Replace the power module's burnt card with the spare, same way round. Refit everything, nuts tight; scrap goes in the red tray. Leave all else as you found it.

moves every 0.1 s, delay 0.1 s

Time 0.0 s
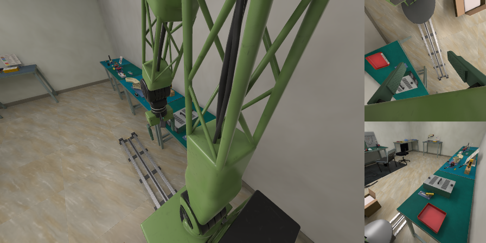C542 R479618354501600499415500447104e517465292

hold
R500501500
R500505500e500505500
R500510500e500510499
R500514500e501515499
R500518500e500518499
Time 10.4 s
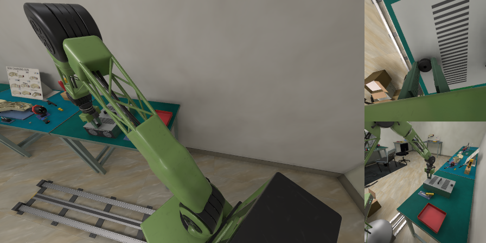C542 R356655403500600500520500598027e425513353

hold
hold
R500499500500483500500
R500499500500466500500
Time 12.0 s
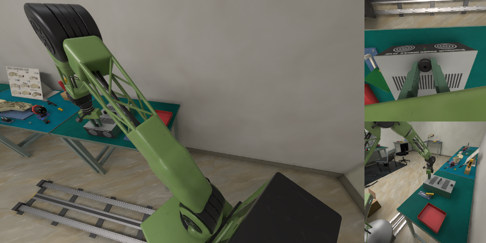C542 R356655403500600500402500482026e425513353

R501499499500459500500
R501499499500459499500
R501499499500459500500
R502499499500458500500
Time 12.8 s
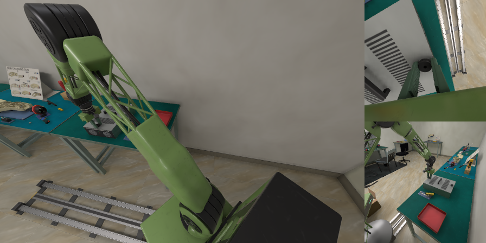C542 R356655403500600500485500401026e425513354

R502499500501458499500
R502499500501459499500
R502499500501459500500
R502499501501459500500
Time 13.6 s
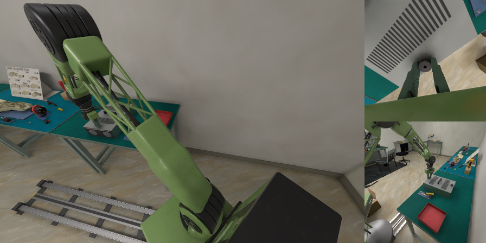C542 R356655403500600499585500447026e425513354

R501499501501458500500
R501499501501458500500
R501499501501459500500
R501499501501459500500
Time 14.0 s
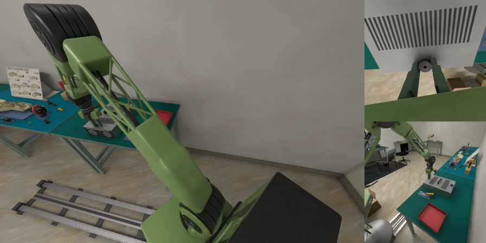C542 R356655403501600499599500514026e425513353

R501499501501460500510
R501499501501474501506
hold
R500500501500499500500
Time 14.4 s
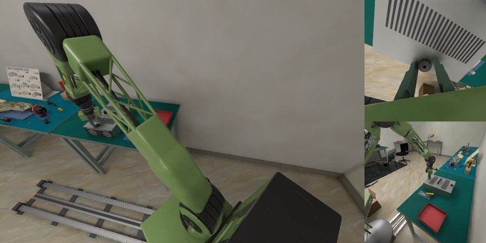C542 R356655403500600500587500550033e425513353

R500501500500502500500
R500501500500515500500
R500500500500531500500
R500500500500540500500
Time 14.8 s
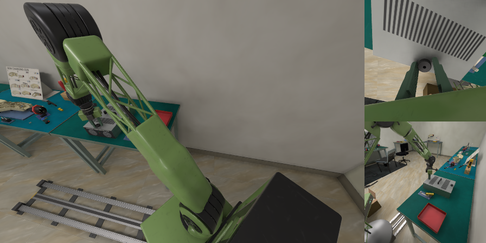C542 R356655403500600500593500536033e425513353

R500500500500542500500
R500500500500542500500
R500500500500541500500
R500499500500541500500
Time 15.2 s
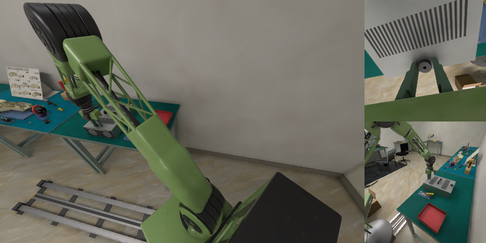C542 R356655403500600500595500468033e425513353

R500500500500542500500
R500500500500542500500
R500500500500541500500
R500500500500541500500
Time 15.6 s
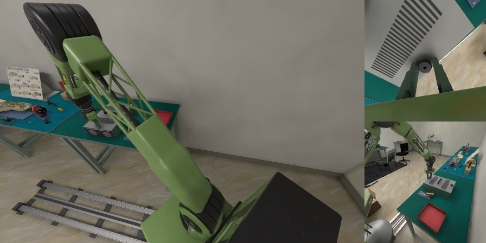C542 R356655403500600500558500419033e425513353

R500500500500541500500
R500500500500542500500
R500500500500542501500
R500500500500541501500
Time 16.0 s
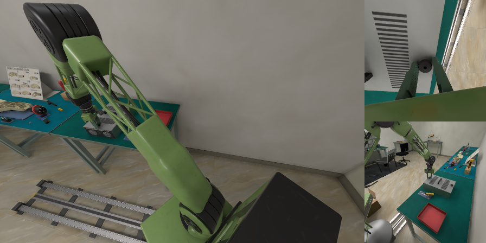C542 R356655403500600500508500400033e425513353

R500500500500541500500
R500500500500542500500
R500500500500542500500
R500499500500541500500
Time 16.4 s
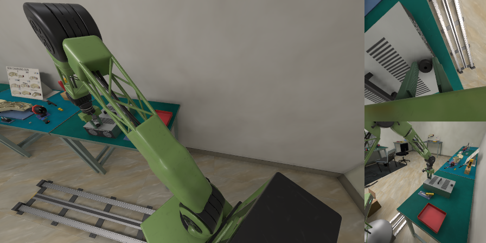C542 R356655403500600501442501419033e425513353

R500500500500541500500
R500500500500541500500
R500500500500541501500
R500500500500542501500
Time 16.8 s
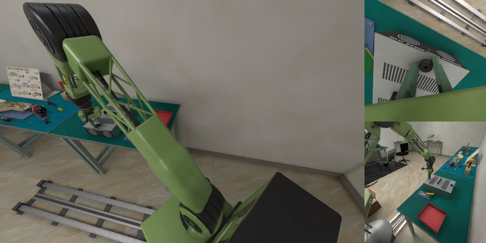C542 R356655403500600500408501460033e425513353

R500500500500542500500
R500500500499541500500
R500500500500541500500
R500500501500542500500
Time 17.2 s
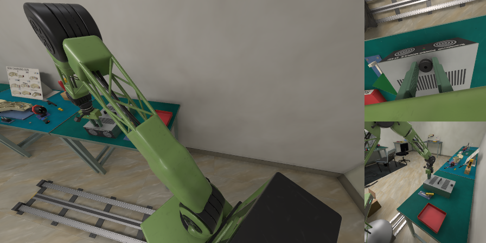C542 R356655403500600500404500528033e425513353

R499500500500542500500
R500500500500541500500
R500500499500541500500
R500500500500541501500
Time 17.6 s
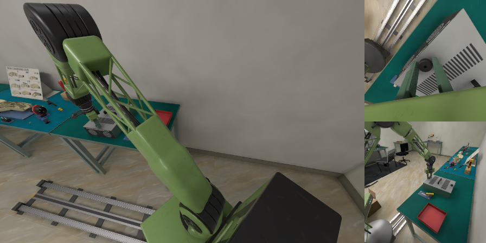C542 R356655403501600500439500579033e425513353

R500500501500541501500
R500500500500542500500
R500500500500542500500
R500500500500540500490
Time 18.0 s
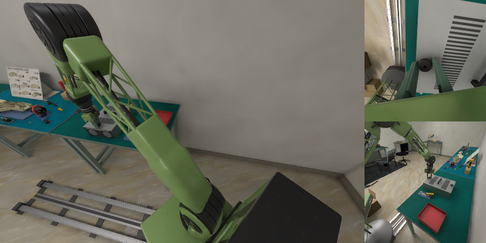C542 R356655403500600500496500600033e425513353

R500500500500527500500
R500501500500511500500
hold
hold
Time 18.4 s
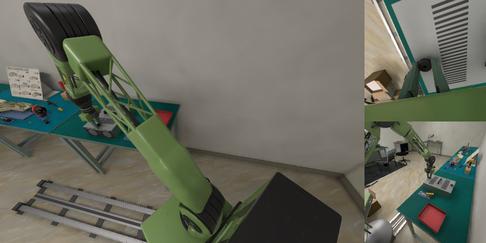C542 R356655403500600500521500598027e425513353

R500500500500500500494
hold
hold
R500500500500483500500
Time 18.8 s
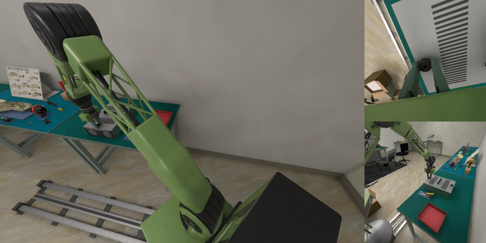C542 R356655403500600500521500598027e425513353

R500500500500465500500
R500500500500459500500
R500500500500459500500
R500500500500458500500
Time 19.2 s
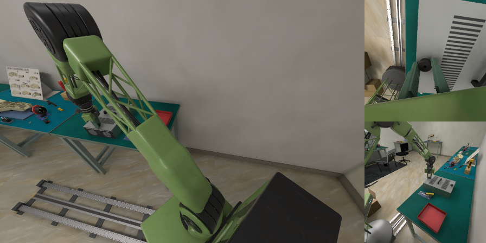C542 R356655403500600500466500594027e425513353

R500500500500458500500
R500500500500459500500
R500500500500459500500
R500500499501458500500
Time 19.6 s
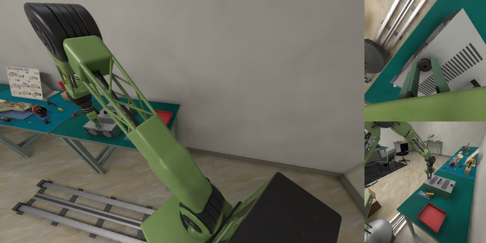C542 R356655403500600500418500557027e425513354

R500500499501458500500
R500500499500459500500
R501500499500459500500
R501500499500458500500
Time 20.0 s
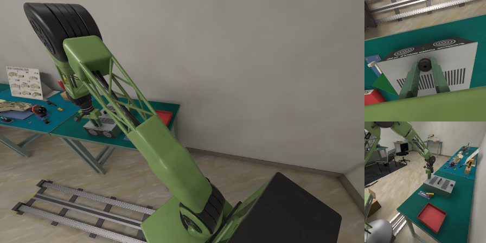C542 R356655403500600500400500498027e425513353

R501500499500458500500
R501500499500459500500
R501500499500459499500
R501500499500458499500
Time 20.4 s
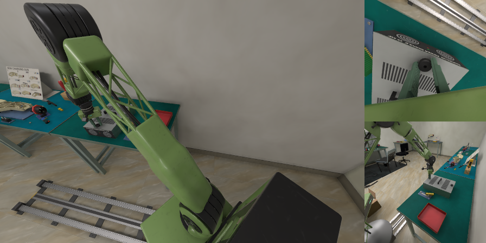C542 R356655403500600500420500440027e425513353

R502500499500458500500
R502500499500459500500
R502500499500459499500
R502500499500458499500
